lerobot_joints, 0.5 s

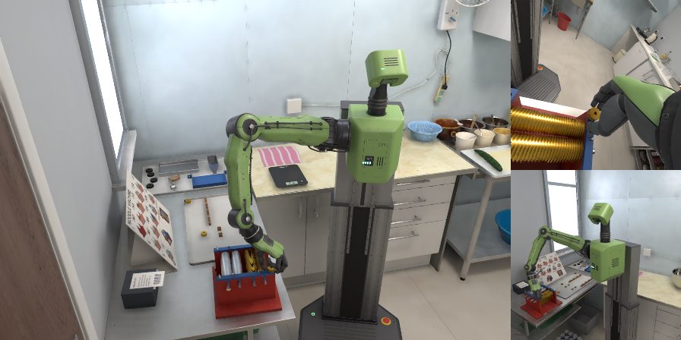R joints -56 129 98 37 49, 410 -334 999, 3 -6 -100, 1 100 -6, 32, tips 15 23 124, 24 70 126, 7 70 125, -10 40 65. Torso joints 802. Base. Camera 1461 -191 1973, -86 -15 -49, -15 99 -3
{"j1.pos": -55.8, "j2.pos": 128.9, "j3.pos": 98.2, "j4.pos": 36.6, "j5.pos": 49.4, "grip.pos": 34, "thumb_x.pos": 14.9, "thumb_y.pos": 23.2, "thumb_z.pos": 124.0, "index_x.pos": 23.5, "index_y.pos": 70.5, "index_z.pos": 125.6, "middle_x.pos": 6.5, "middle_y.pos": 70.4, "middle_z.pos": 125.4, "ring_x.pos": -9.8, "ring_y.pos": 40.5, "ring_z.pos": 65.5, "t1.pos": 802.4, "forward.pos": 0.0, "left.pos": 0.0, "turn_left.pos": 0.0}

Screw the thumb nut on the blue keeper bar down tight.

{"j1.pos": -63.8, "j2.pos": 139.8, "j3.pos": 87.0, "j4.pos": 56.8, "j5.pos": 24.7, "grip.pos": 34, "thumb_x.pos": 14.6, "thumb_y.pos": 23.0, "thumb_z.pos": 124.0, "index_x.pos": 23.5, "index_y.pos": 70.4, "index_z.pos": 125.7, "middle_x.pos": 5.7, "middle_y.pos": 71.1, "middle_z.pos": 125.4, "ring_x.pos": -9.8, "ring_y.pos": 40.9, "ring_z.pos": 64.8, "t1.pos": 802.6, "forward.pos": 0.1, "left.pos": 0.0, "turn_left.pos": 0.0}
